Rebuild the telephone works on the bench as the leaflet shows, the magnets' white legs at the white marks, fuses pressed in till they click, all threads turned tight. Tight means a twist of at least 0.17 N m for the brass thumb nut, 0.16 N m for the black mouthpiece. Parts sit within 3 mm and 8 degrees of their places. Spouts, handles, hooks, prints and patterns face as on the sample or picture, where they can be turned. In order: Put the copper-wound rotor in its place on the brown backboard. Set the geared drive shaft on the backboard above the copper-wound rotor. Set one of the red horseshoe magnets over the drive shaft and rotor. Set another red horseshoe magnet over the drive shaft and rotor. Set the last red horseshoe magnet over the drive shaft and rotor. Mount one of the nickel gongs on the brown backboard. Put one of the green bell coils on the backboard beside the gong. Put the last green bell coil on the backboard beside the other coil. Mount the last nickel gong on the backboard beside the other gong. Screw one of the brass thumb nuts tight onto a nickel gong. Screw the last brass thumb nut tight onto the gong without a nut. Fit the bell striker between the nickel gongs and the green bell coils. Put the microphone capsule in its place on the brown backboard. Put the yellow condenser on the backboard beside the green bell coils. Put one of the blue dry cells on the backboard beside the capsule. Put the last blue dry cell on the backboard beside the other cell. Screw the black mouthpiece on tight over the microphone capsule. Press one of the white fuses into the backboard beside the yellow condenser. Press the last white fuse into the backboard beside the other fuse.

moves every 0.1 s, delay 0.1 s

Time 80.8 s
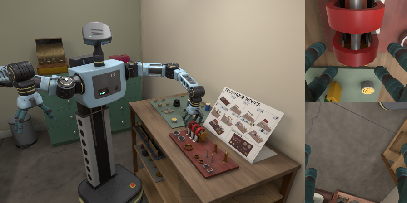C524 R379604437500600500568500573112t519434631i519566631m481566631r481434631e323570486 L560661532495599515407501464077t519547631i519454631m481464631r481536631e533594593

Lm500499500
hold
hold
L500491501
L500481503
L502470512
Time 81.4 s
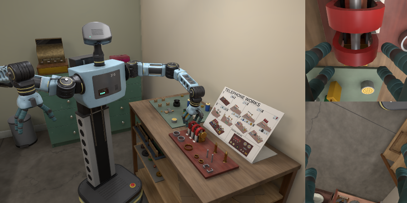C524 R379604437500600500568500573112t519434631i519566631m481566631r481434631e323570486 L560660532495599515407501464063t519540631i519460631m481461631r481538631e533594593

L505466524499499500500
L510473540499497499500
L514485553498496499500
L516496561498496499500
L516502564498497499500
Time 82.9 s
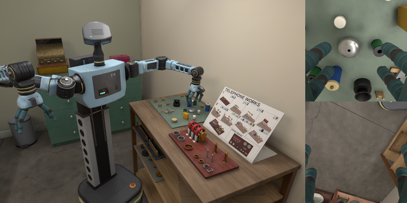C524 R379604438500600500568500573112t519434631i519566631m481566631r481434631e323570486 L576652600497600506413501451063t519540631i519460631m481461631r481539631e515593642

L516504564498496499500
Re500500500 L516504563498496498500e489504511
L516505563499496498500
L515506562499497498500
L514510559499497499500
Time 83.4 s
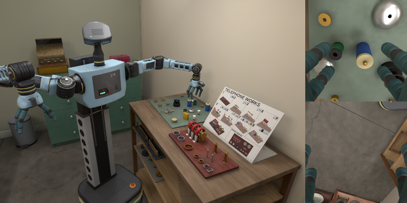C524 R379604438500600500568500573112t519434631i519566631m481566631r481434631e323570486 L582655629499600502416500446063t519540631i519460631m481461631r481539631e509594648

L514514555499497499500
L512522547499497499500
L510528537499498499500
L506529524500498499500
L504525512
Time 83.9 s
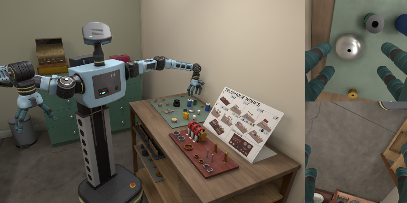C524 R379604438500600500568500573112t519434631i519566631m481566631r481434631e323570486 L587662652499600499418499442063t519540631i519460631m481461631r481539631e513594645

L501515504
hold
hold
hold
hold
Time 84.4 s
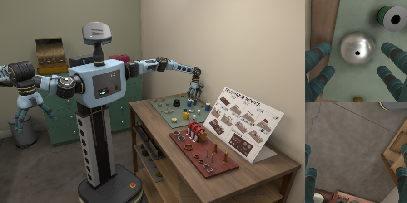C524 R379604438500600500568500573112t519434631i519566631m481566631r481434631e323570486 L588669655500600500419500442063t519540631i519460631m481461631r481539631e515595642

hold
L499500499
L499500498
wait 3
L499501500
L498504499
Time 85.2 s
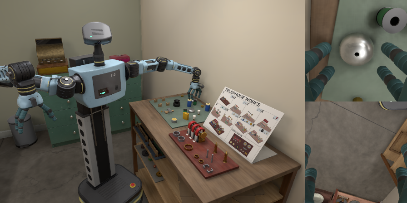C524 R379604438500600500568500573112t519434631i519566631m481566631r481434631e323570486 L588669655500600500419500442063t519540631i519460631m481461631r481539631e515595642

L498509499
L498514500
L499517500
L499516501
L500511501
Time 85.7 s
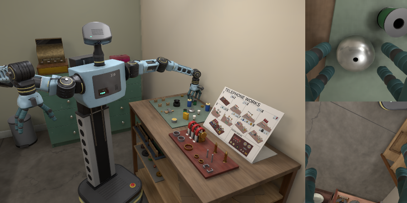C524 R379604438500600500568500573112t519434631i519566631m481566631r481434631e323570486 L588674654500600500419500442063t519540631i519460631m481461631r481539631e516596641

hold
hold
L499500500t500488500i500512500m500512500r500488500
hold
Lt500488500i500500499m500512500
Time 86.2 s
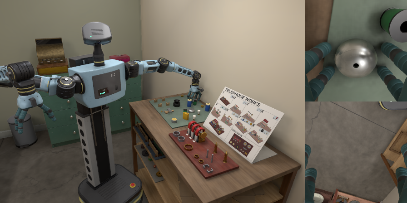C524 R379604438500600500568500573112t519434631i519566631m481566631r481434631e323570486 L588677655500600500419500442061t519538631i519461631m481462631r481538631e517597639

Lt500498499i500503499m500503499r500497499
Lt500496499i500508499m500507499r500493499
Lt500493498i500515498m500513497r500488497
Lt500491498i500514498m500514497r500487497
hold
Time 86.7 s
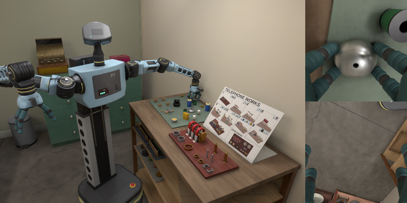C524 R379604438500600500568500573112t519434631i519566631m481566631r481434631e323570486 L588677654500600500419500442042t519528631i519471631m481471631r481529631e517597640

hold
L499492500r500490498
L499482499
L498468495
L495459489
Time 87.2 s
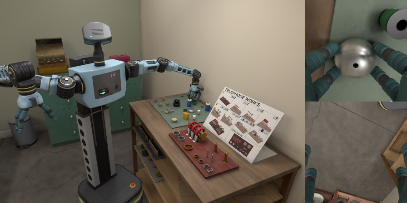C524 R380604438500600500568500573112t519434631i519566631m481566631r481434631e323570486 L588673654500600500419500442040t519527630i519471631m481471631r481528631e516596641

L492457478
L488461467
L485469456
L483476450e488501510
L482481445e493502505
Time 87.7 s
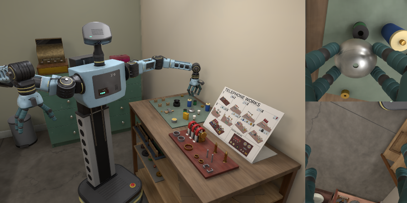C524 R379604438500600500568500573112t519434631i519566631m481566631r481434631e323570486 L584657642500600500419500442040t519527630i519471631m481471631r481528631e509593648

L481484442e498502501
L481485441e501500498
L480486441e505500495
L480487442
L480487442
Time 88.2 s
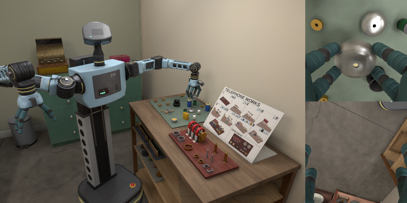C524 R379604438500600500568500573112t519434631i519566631m481566631r481434631e323570486 L577650616500600501419501442040t519527630i519471631m481471631r481528631e508594649

L481490444
L482493449
L486500462
L491505476
L496506489
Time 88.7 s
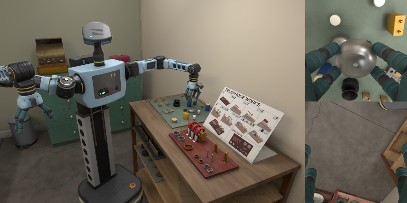C524 R379604437500600500568500573112t519434631i519566631m481566631r481434631e323570486 L571648595500600501419500442040t519527630i519471631m481471631r481528631e513593645

hold
hold
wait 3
L499499501
L499499502
hold
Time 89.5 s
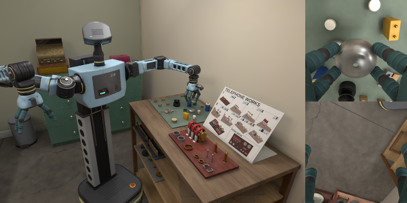C524 R379604438500600500568500573112t519434631i519566631m481566631r481434631e323570486 L570649593500600500419500442040t519527630i519471631m481471631r481528631e513593644

hold
hold
B501500500
B507497500
L499500500 B518491500
B531485500
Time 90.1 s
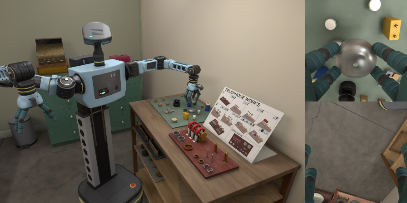C524 R380604437500600500568500573112t519434631i519566631m481566631r481434631e324570485 L571649593500600500419500442040t519527630i519471631m481471631r481528631e514593643

B542480501
B550476501
B555473501
B557473500
B555474500
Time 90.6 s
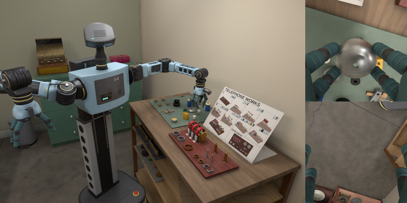C524 R389604414500600500568500574112t519434631i519566631m481566631r481434631e333570462 L580649569500600500419500441040t519527630i519471631m481471631r481528631e523593620

B550476500
B542480501
B532485500
Lt499494499i501511497m501513497r501490498 B519491500
hold
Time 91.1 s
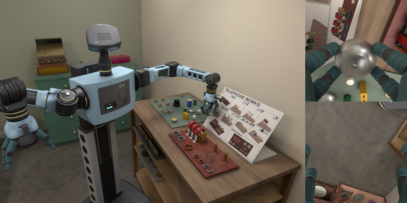C524 R400605388500600501568500574112t519434631i519566631m481566631r481434631e343570437 L590649544500600500419500441040t519527630i519471631m481471631r481528631e532593596

hold
hold
hold
hold
hold
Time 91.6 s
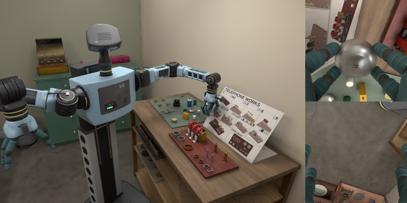C524 R400604388500600500568500574112t519434631i519566631m481566631r481434631e344570435 L590649544500600500419500441040t518528630i519472630m481471631r481528631e533593594

L499499500
hold
hold
hold
hold
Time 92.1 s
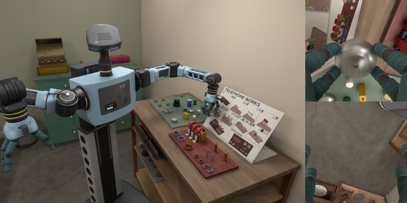C524 R400604387500600500568500574112t519434631i519566631m481566631r481434631e344570435 L590649543500600500419500441040t518528630i519472630m481471631r481528631e533593594

L499494495
L499490487
L498492471500501500500
L498498455
L498503442500502499500
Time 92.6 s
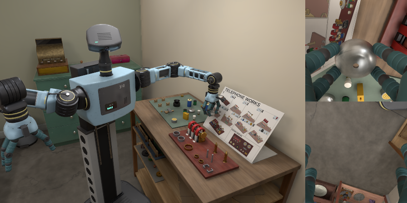C524 R400604387500600500568500574112t519434631i519566631m481566631r481434631e344570435 L590647539500600500419500441040t518528630i519472630m481471631r481528631e535592591

L498505436499502499500
L498505434499502499500
L498505434499502499500
L497505435
L497506435499502499500e515497447
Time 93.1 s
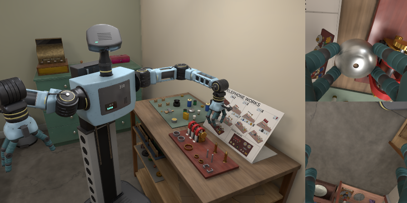C524 R400604387500600500568500574112t519434631i519566631m481566631r481434631e344570435 L591649511500600500417500444040t518528631i519472630m481471631r481528631e547591574

L497506434
L498505434499502498500
L498505435499502498500
L498507437
L498512442499502499500
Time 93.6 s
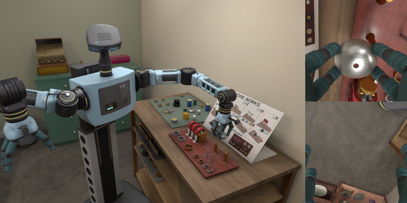C524 R400604387500600500568500574112t519434631i519566631m481566631r481434631e344570435 L591652482501600500416501446040t518528631i519472630m481471631r481528631e553591549

L499518450
L499521466
L500521481
L500513494
L501506500
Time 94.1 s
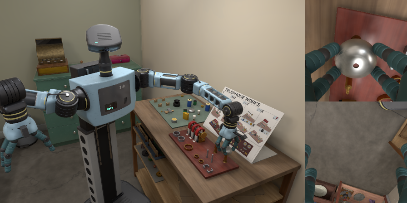C524 R400605386500600500568500574112t519434631i519566631m481566631r481434631e344570435 L591660462501600500415501448040t518528631i519472630m481471631r481528631e550595527

L500501501499500499500
hold
L500499501
hold
hold
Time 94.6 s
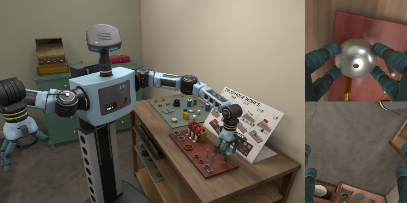C524 R400604387500600500568500574112t519434631i519566631m481566631r481434631e344570435 L591661461502600499415502448040t518528631i519472630m481471631r481528631e550596527

L500501502499500501500
L501503503499501502500
L501507503
L501509502500500501500
L500510501
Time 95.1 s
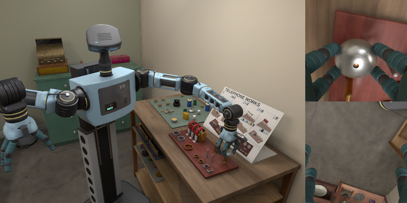C524 R400604387500600500568500574112t519434631i519566631m481566631r481434631e344570435 L592663462501600498414500448040t518528631i519472630m481471631r481528631e550597527

L499509501
L499506501
hold
hold
hold
hold
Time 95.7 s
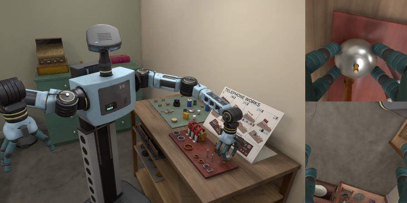C524 R400604387500600500568500574112t519434631i519566631m481566631r481434631e344570435 L592666462500600499415500448040t518528631i519472630m481472631r481528631e550598526

L500500502
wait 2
Lt500497500i500505499m500507499r500495500
Lt500499500i500499500m500499500r500499500
Lt500502500i500498500m500498500r500502500
L500501501t500504500i500496500m500496500r500504500
Lt500510500i500491500m500491500r500510500
Lt500510500i500490501m500490500r500510500
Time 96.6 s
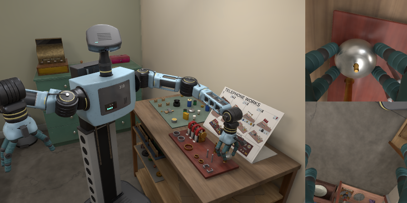C524 R400604387500600500568500574112t519434631i519566631m481566631r481434631e344570435 L592666462500600499415500448045t519530631i519470630m481469631r481530631e550598526

Lt500507500i500493501m500493500r500507500
Lt500502500
hold
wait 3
L500490502
L500480503
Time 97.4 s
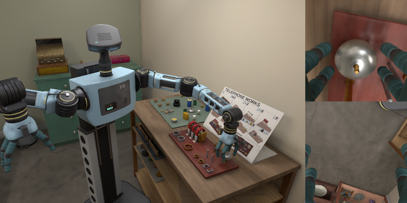C524 R400604387500600500568500574112t519434631i519566631m481566631r481434631e344570435 L592667462500600499415500448062t519539631i519461631m481461631r481539631e550599526

L501466509
L501459518t500494500i500506500m500506500r500494500
L502463535t500488500i500512500m500512500r500488500
L502474551i500512500r500488500
L502488562500499501500t500497500i500505500m500506500r500494500
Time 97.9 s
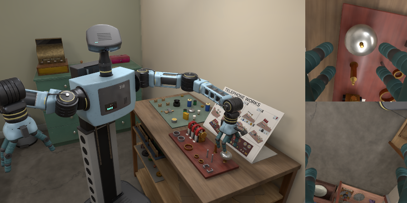C524 R400604387500600500568500574112t519434631i519566631m481566631r481434631e344570435 L592653467501600498415500448053t519534631i519465631m481465631r481535631e552593534

L501497567t500497500i500504500m500503500r500496500
L498502569501499501500t500496499i500506498m500505499r500494498
L494504569501499501500t500490498i500514497m500513497r500486497
L489504569t500498500i500504499m500503500r500496499
L487505569501499501500t500502501i500497501m500498501r500503501
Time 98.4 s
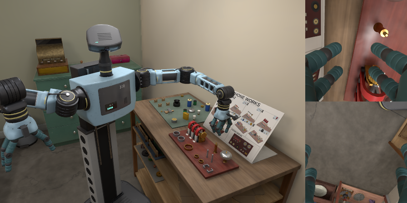C524 R400604387500600500568500574112t519434631i519566631m481566631r481434631e344570435 L591651495501600498415500447033t519525630i519476630m481475630r481524630e551592562

L485504568501499501500
L484504568i500495501
L483504567501499501500
L482505567501499501500
L481505567501498501500
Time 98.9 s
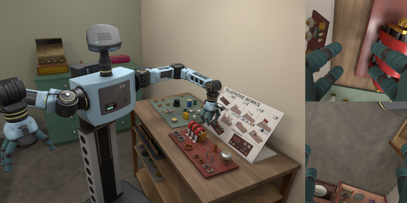C524 R400604387500600500568500574112t519434631i519566631m481566631r481434631e344570435 L584653524501600498416500446037t519526631i519474631m481474631r481526631e539593587

Re500499500 L480504567e455504543
L480504567
L479504566
L479505566501499501500
L479504566e448502525
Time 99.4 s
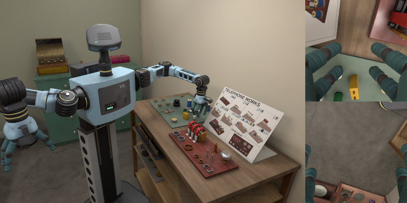C524 R400604387500600500568500574112t519434631i519566631m481566631r481434631e344570435 L575655553501600499417500444037t519527631i519473631m481474631r481527631e518594605

L479504566e449502520
L479504565501499500500e449502516
L480505565e454500511
L480507564501499501500e457498508
L482511559501499501500e464498505
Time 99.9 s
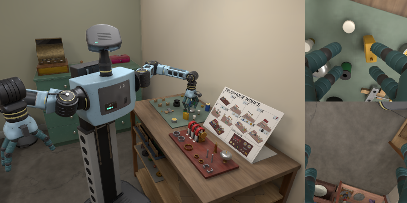C524 R400604387500600500568500574112t519434631i519566631m481566631r481434631e344570435 L565656582501600499418500443037t519527631i519473631m481473631r481527631e495595613

L484516551e473501502
L489520535
L494521520
L498515508
hold
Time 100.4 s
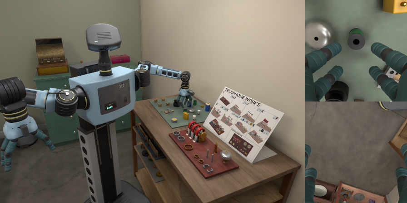C524 R400604387500600500568500574112t519434631i519566631m481566631r481434631e344569435 L558663602500600499418500442037t519527631i519473631m481473631r481527631e484595614

L500501500500499500500
hold
hold
hold
hold
L500500499
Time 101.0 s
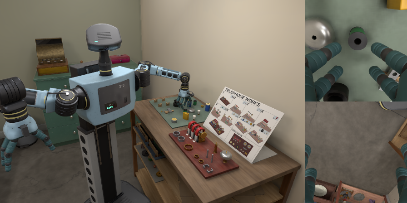C524 R400604387500600500568500574112t519434631i519566631m481566631r481434631e344569435 L558665602500600499419500442037t519527631i519473631m481473631r481527631e484595614

L500500498
hold
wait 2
L500502499
L500504499
L500509499
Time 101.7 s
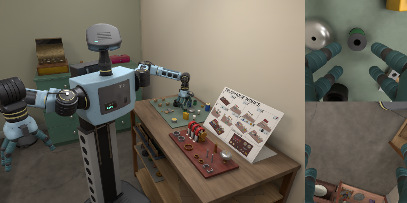C524 R400604387500600500568500574112t519434631i519566631m481566631r481434631e344569435 L558665602500600500419500442037t519527631i519473631m481473631r481527631e484595614

L500513500
L500516500
L499515500
L499510500e499505500
hold
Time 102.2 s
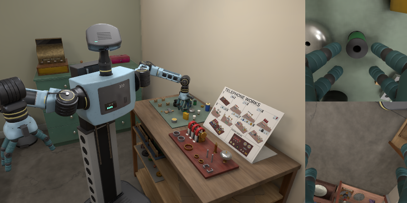C524 R400604387500600500568500574112t519434631i519566631m481566631r481434631e344569435 L558671602500600500419500442037t519527631i519473631m481473631r481527631e485596614

L500501500
Lt500494500i500506500m500506500r500494500
Lt500488500i500512500m500512500r500488500
Lt500493500i500506500m500506500r500494500
Lt500495498i500508498m500508498r500492498
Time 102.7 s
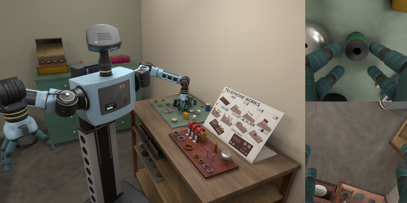C524 R400604387500600500568500574112t519434631i519566631m481566631r481434631e344570435 L558672602500600500419500442028t519522631i519477631m481477631r481523631e485597614

Lt500492496i500515494m500513495r500487495
Lt500485493i500524489m500522490r500478490
Li500524489
Lt500483494i500526489m500515493r500486493
Lm500511495r500489495
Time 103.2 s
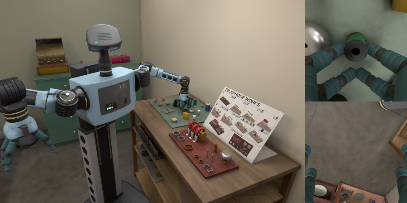C524 R400604387500600500568500574112t519434631i519566631m481566631r481434631e344570435 L558672602500600500419500442021t519518630i519481630m481494626r481506626e485597614

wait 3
L500490500
L501480498
L504468489500498500500
L508463477500496500500e507494500
L513467460500494500500e518497499
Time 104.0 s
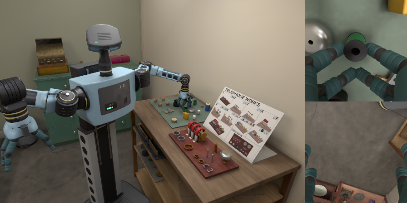C524 R400604387500600500568500574112t519434631i519566631m481566631r481434631e344570435 L558666601500600500419500441021t519518630i519481631m481494626r481506626e485595614

L518476448500492500500e530499497
L521485440500490500500e540500494
L522490436500489500500e547500490
L521492435500489500500e548501487
L520493435500490499500e550502482
